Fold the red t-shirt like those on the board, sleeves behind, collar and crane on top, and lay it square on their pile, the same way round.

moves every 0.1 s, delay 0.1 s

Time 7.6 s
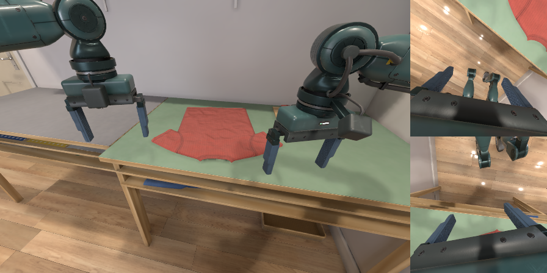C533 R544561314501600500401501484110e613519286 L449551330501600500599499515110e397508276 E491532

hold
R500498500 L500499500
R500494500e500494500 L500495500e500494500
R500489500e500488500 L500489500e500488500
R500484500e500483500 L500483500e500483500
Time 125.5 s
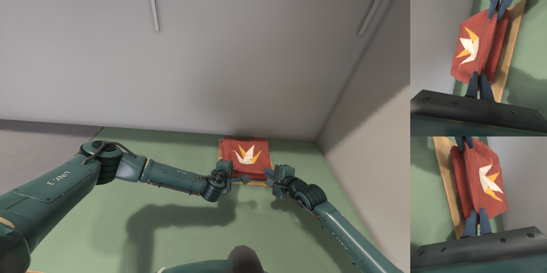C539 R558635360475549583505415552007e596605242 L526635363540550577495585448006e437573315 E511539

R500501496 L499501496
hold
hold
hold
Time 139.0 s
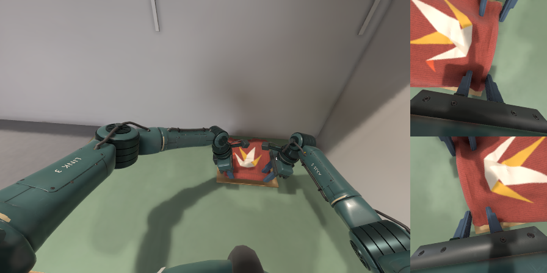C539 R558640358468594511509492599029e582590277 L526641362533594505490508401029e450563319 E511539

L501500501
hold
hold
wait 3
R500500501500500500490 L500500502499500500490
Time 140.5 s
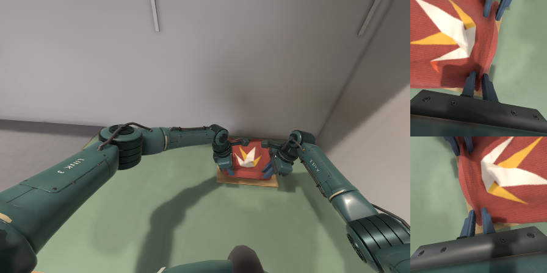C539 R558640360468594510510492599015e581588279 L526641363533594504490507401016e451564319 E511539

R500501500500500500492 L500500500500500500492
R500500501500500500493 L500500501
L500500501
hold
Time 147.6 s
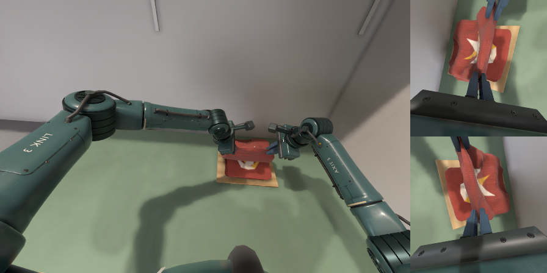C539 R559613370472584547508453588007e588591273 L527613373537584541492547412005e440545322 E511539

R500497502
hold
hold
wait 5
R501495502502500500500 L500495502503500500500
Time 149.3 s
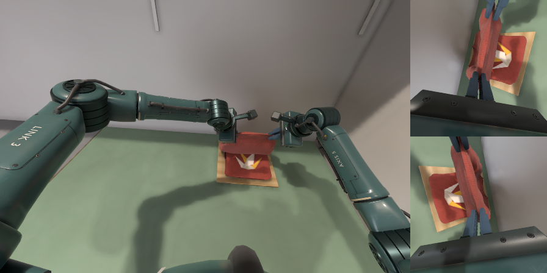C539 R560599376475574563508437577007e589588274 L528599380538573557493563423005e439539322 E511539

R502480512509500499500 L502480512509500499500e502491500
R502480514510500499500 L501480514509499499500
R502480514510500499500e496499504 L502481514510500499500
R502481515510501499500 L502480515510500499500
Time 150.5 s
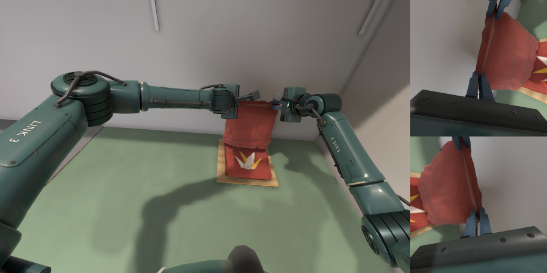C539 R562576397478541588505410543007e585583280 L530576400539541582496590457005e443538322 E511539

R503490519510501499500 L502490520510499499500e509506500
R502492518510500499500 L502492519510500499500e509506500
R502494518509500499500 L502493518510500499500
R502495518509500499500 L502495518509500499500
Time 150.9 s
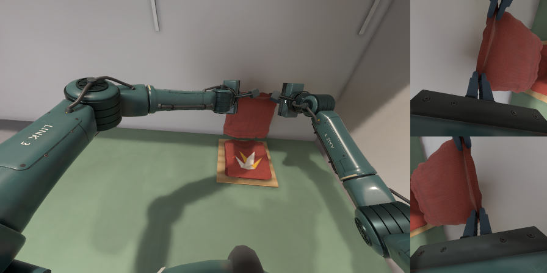C539 R563572406479528593504405530007e583581283 L531572409539528588497595470005e447541322 E511539

R502496518509500499500 L502495518509500499500
R502498517508501499500 L501497518508499499500
R502497516507501499500 L502497517508499499500
R501499515507500499500 L502498516507500499500
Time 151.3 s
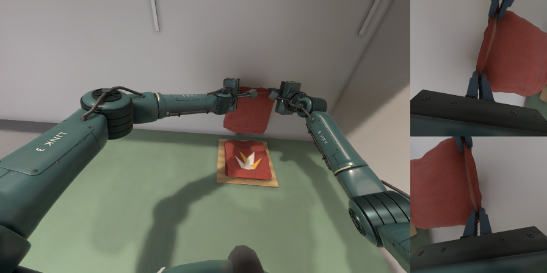C539 R564571413480517596502402518007e580577287 L531571417538517591499598482005e453547321 E511539

R501500514507500499500 L502499514507500499500
R501500513506500499500e491488509 L502500513506500499500
R502500511504500499500 L501501511505500500500
R502500506 L500500506
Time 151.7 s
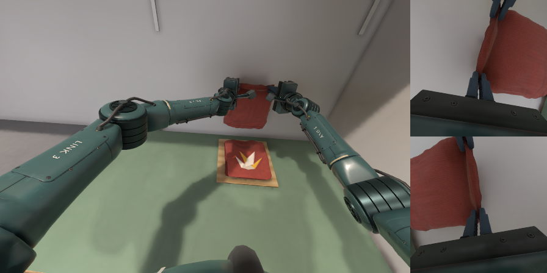C539 R564570420480508598501400508007e576571291 L532570423539508592499600491005e459552320 E511539

R501500502501500500500
hold
hold
hold
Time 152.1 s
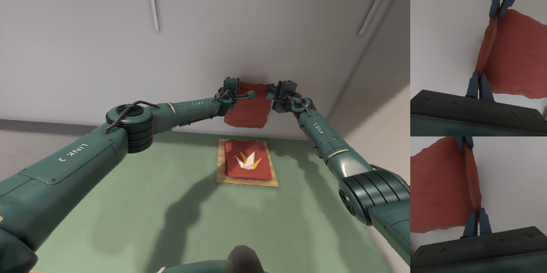C539 R564570421480507598501400507007e575570292 L532571424539507592499600493005e460552320 E511539

hold
hold
hold
hold
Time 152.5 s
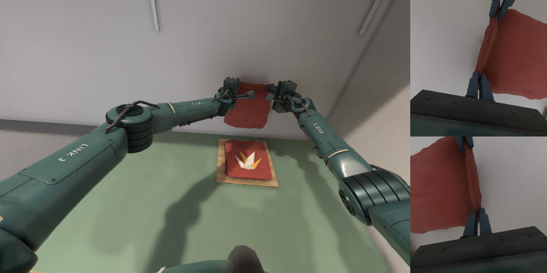C539 R564570421480507598501400507007e576570291 L532571424539507592499600493005e460552320 E511539

hold
hold
hold
hold
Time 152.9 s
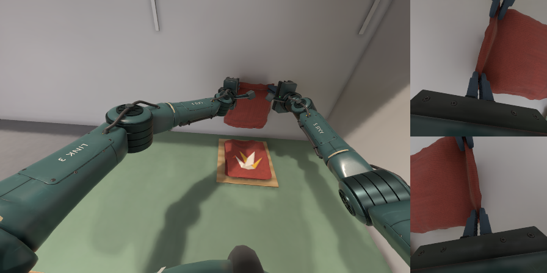C539 R564570421480507598501400507007e576570291 L532571424539507592499600493005e460552320 E511539

hold
hold
R500501500 L500501500
R500506500e501507500 L500507500e501505500
R500515500e502516500 L500515500e500514500
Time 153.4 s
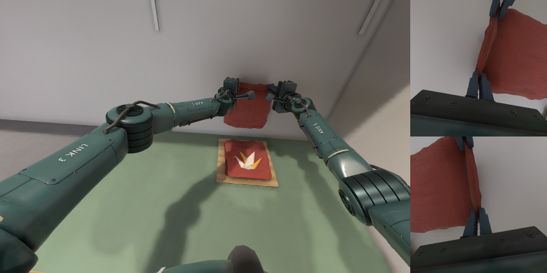C539 R564570421480507598501400507007e576570292 L532571424539507592499600493005e460552320 E511539

R501523500e501522500 L500522500e500522500
R500525500e499523500 L500525500e501525499
R499525500e498522500 L500525500e502525499
R500523500e499521500 L500523500e501523499
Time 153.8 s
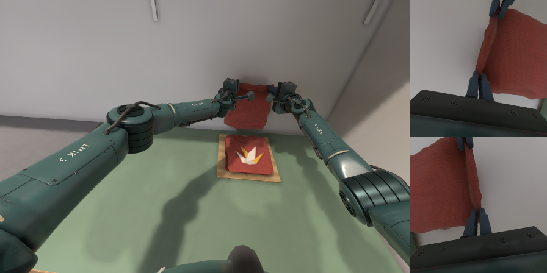C539 R564572421480507598501400507007e575571291 L532572424538507592499600493005e460553320 E511539

R500519500e500520500 L500519500e500520500
R500513500e502518500 L500513500e498515501
hold
R500500500
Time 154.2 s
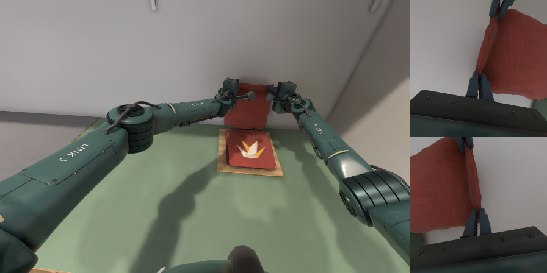C539 R564570421480507598501400507007e576570291 L532570424539507592499600493005e460551320 E511539

hold
hold
hold
hold
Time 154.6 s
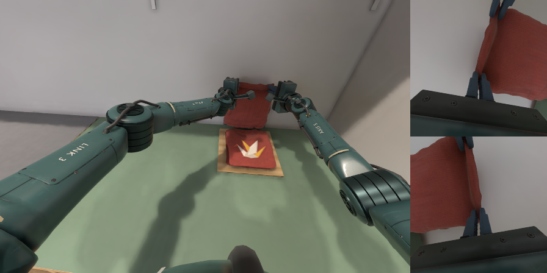C539 R564571421480507598501400507007e576570291 L532571424539507592499600493005e460552320 E511539

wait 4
R501500499 L500500499
R501501495499500500500 L500501495499500500500
R500503490497499500500 L500503489498501500500
R499504486496499500500 L500503485497501500500
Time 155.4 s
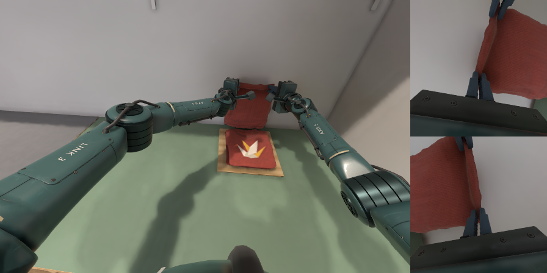C539 R564571419479508598501400508007e579572290 L532571422539508592499600492005e457551320 E511539

R499504483496500500500 L500504483496500500500
R499507482496500501500 L499507482496500501500
R499509481496500501500 L498510481496500501500
R498512480496500500500 L498512480496500500500
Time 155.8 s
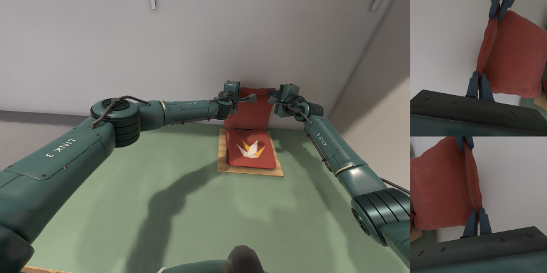C539 R564574412479514597502401515007e583580284 L532574415539514591498599486005e450549322 E511539

R497514479496500500500 L498514479496500500500
R498516478496500500500 L498517478496500500500
R498518478496500501500 L498518478496500500500
R498520478496500501500 L498519478496500500500e491502500
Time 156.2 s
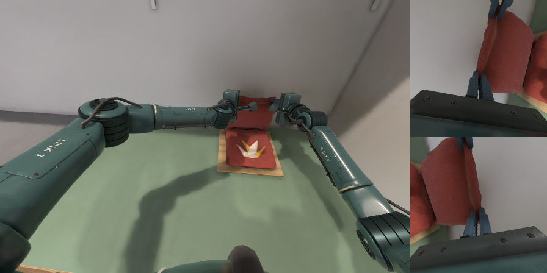C539 R563580402479520596502402521007e585589276 L531581405539520590498598479005e444551322 E511539

R497521478496500500500 L497520478495500501500e491502500
R497521478496500500500e507514482 L498521477495500501500e492505499
R497521478496500500500e508512481 L498521477496500500500
R498521477496500500500e505512481 L498522478496500500500
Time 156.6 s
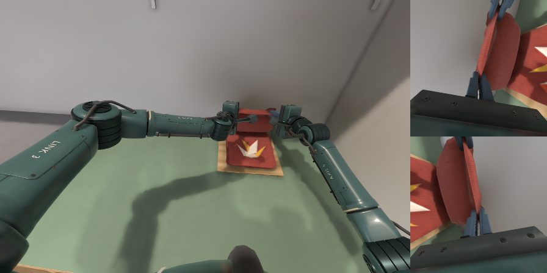C539 R562589393479526594502404527007e588595268 L530589395539526588497596473005e441553321 E511539

R497522477495500501500e503513481 L498522478496500501500
R497521478496500501500e503512481 L498521477496500501500
R497522478496499500500e502512481 L497522477495500500500
R498522478496499500500e502511480 L497521478495500500500
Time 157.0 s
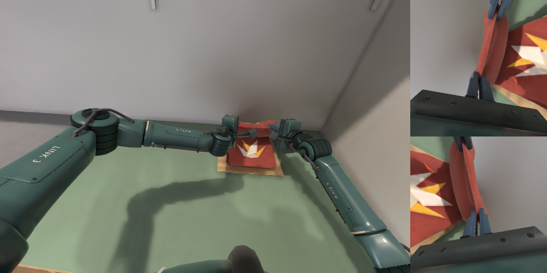C539 R561599382479532592503406533007e589601259 L529599385539532587497594467005e438557321 E511539

R498520479496500501500e502509482 L498520479496500500500
R499512487 L499512487
R499504496499500500500 L500505496499500501500
R500500500
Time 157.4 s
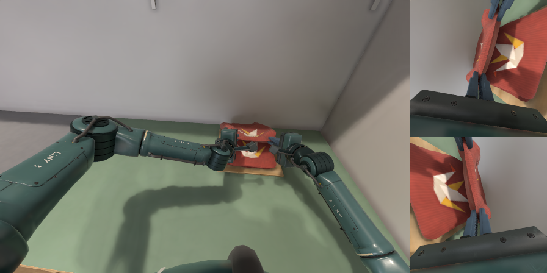C539 R561605375478536591504407537007e590604254 L529606379539535585497593463005e438559320 E511539

hold
hold
hold
R500501499 L500501499
R499507492498500500500 L499506492498500500500
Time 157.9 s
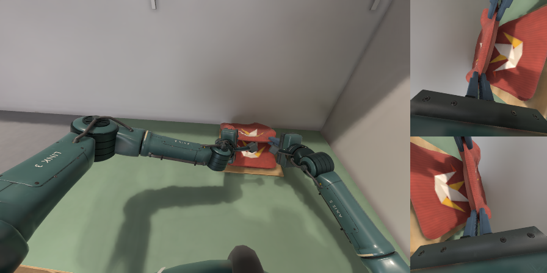C539 R561606375478536591504407538007e590604254 L529606378538536585496593463005e438559320 E511539

R498514484496500500500 L497513484496501500500
R498516481495500501500 L497515481495500500500
R499516483496500501500 L498515483495500500500
R499514485496500500500 L499514485495500500500
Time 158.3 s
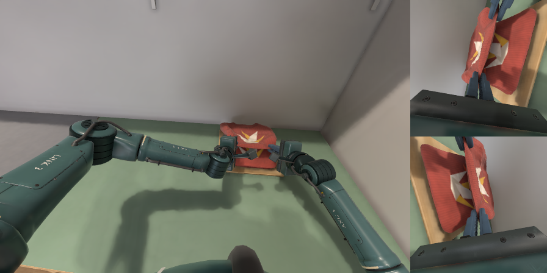C539 R560612368478541588505410543007e591606248 L528612371539541582496590457005e436562319 E511539

R499512487496500500500 L498513487496500500500
R499510489496500500500 L498510488496500501500
R499509489495500501500 L499509489495500501500
R498506491495499501500 L499506491495500501500
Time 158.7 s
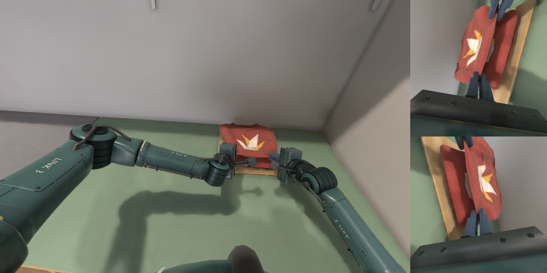C539 R559617363478547586505413549007e592607244 L527617366538547579495587451005e435564318 E511539

R499505493496500500500 L499505493496500500500
R500503496498500500500
R500501499
hold
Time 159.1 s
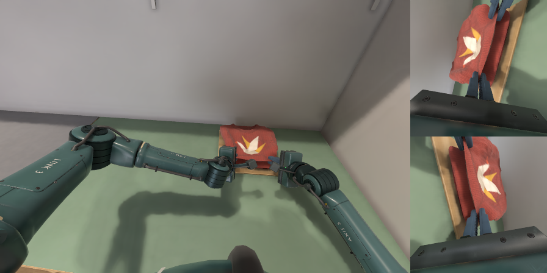C539 R559618361477550584505415552006e592607244 L527618364538550578495585448005e435564318 E511539

hold
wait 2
R500495501499500500500 L500495501499500500500e500493502
R500490503498500500500 L501490502497500501500e499489503
R500486504497500500500 L501487504496500501500e499485504
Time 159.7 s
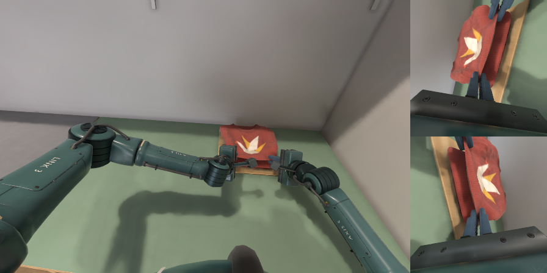C539 R559616362477551583505416553006e593606245 L527616365538551577495584446005e435562319 E511539

R500484505496500501500 L500485505497500500500
R500482506496500501500 L500482506497501500500
R501480508496500501500 L500480507496500500500
R501477509496500501500 L500477509495500501500
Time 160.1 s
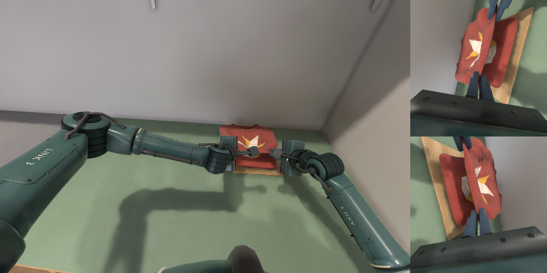C539 R559608364477556580506419558006e594602252 L527608367538555574495581442005e434555320 E511539

R500475509496500501500 L501476509495500501500
R499474510495500500500 L500474510495500501500
R499472511495500500500e496485525 L499473511495500501500
R499470511495500501500 L499471511495501500500
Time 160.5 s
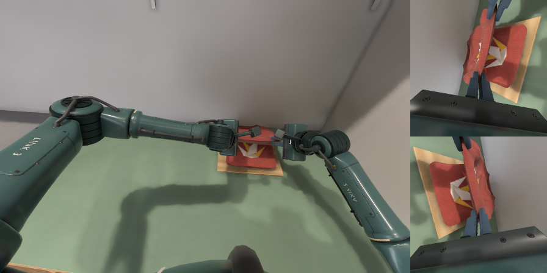C539 R559597369476561576506423564006e593596262 L527597372538561570494577436005e434546321 E511539

R499470510495500501500 L499470510495501500500
R498470510495500501500 L498470510495500501500
R497470509495500501500 L497470509495500501500
R496470508495500501500 L496470508495500501500e497479498
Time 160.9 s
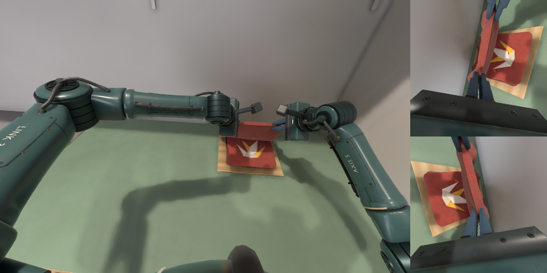C539 R558584373475566571507429570006e592587273 L527584376538567564493571430005e433538321 E511539

R495471507495500501500 L494471507495500500500e497481498
R494472505495500501500 L494473505495500500500e497484498
R493474504495500501500 L493474504495500501500
R492477502495500501500 L492476502495500501500
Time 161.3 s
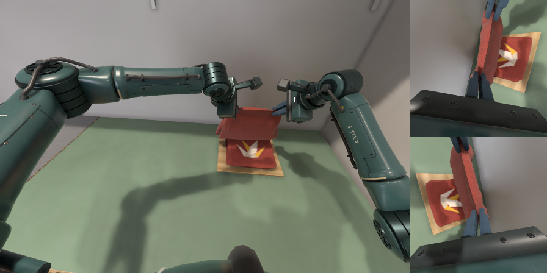C539 R556571375474571565508434575006e590578282 L524571378538571559492566425005e432530321 E511539

R491478500496500501500e491483515 L491478501495500500500
R491480499496500500500e491485512 L491481498496500500500
R491482497496500500500e492485511 L491482497496500501500
R490485495496500501500 L490485496496500501500
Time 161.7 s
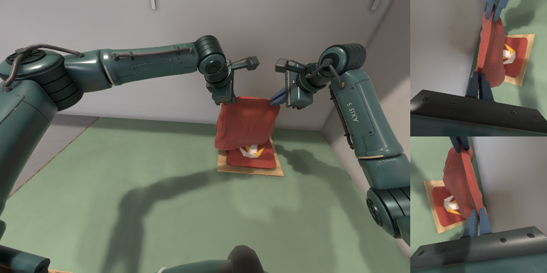C539 R552563375474576560508440579006e586571287 L520563378537575554492561421005e430526319 E511539

R490488495497499501500 L490488495496500500500
R491490495497499500500 L491491493497500500500
R492491494497500500500 L492492494498500501500
R495495496
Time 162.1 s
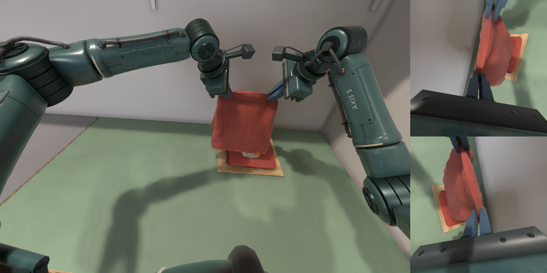C539 R548558372473578556508444582006e584567290 L516558375537578550492557418005e426524318 E511539

L499498499499500500500
hold
hold
hold
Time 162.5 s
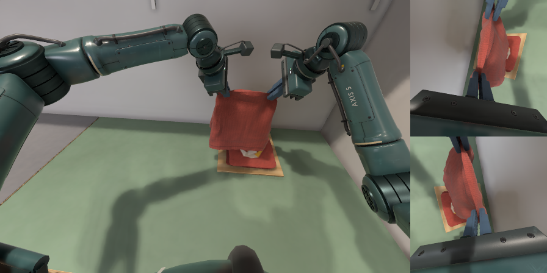C539 R547558372473578556508444582006e584566290 L516557375537578550492556418005e426524318 E511539

hold
hold
B498502500
B495506502
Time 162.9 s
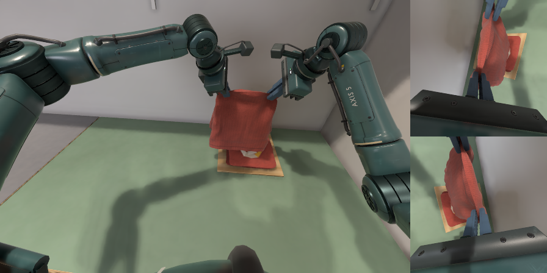C539 R547558372473578556508444582006e584566290 L516558375537578550492556418005e426524318 E511539

B491513504
B486519506
B482524508
B479528509
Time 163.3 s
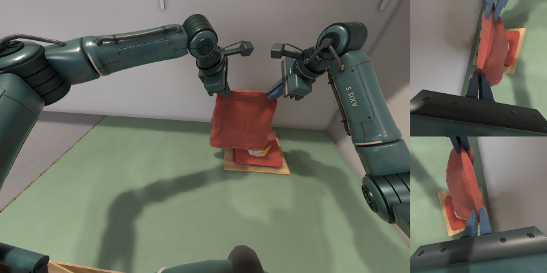C539 R547558372473578556508444582006e584566290 L516558375537578550492556418005e426524318 E511539

B477531510
B476533511
B475534511
B474535511
